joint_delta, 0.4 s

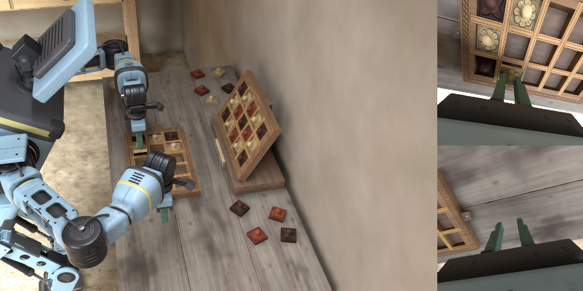R joints 121 61 -89 114 -89 92 53, 468 -306 81, -1 -1 -100, 0 -100 1, 30. L joints 116 25 -85 113 -93 95 -93, 432 63 71, 0 0 -100, 0 -100 0, 18. Torso joints 351. Base. Camera 385 -1309 1238, 18 73 -66, 98 -22 3

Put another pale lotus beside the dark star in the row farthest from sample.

L492503495499489492496483 B500500500
